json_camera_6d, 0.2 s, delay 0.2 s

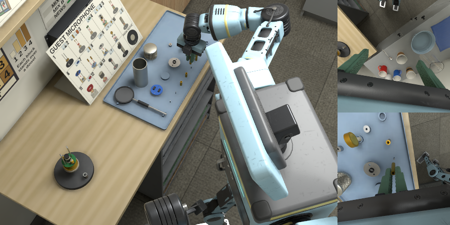R 92 -229 1719, 0 49 87, 87 44 -25, 9. L -8 306 988, -1 49 87, 24 85 -48, 110. Base. Camera 1464, 1 -49 -87
{"right": {"position": [0.092, -0.229, 1.719], "rotation": [0.501, -0.755, 0.422, 0.866, 0.436, -0.247], "gripper": 0.009}, "left": {"position": [-0.008, 0.306, 0.988], "rotation": [0.970, -0.207, 0.124, 0.241, 0.845, -0.477], "gripper": 0.110}, "base": [0.000, 0.000, 0.000]}

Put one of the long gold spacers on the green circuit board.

{"right": {"position": [0.025, -0.190, 1.644], "rotation": [0.499, -0.755, 0.425, 0.866, 0.434, -0.247], "gripper": 0.000}, "left": {"position": [-0.008, 0.306, 0.987], "rotation": [0.970, -0.207, 0.124, 0.241, 0.845, -0.477], "gripper": 0.110}, "base": [0.000, 0.000, 0.000]}
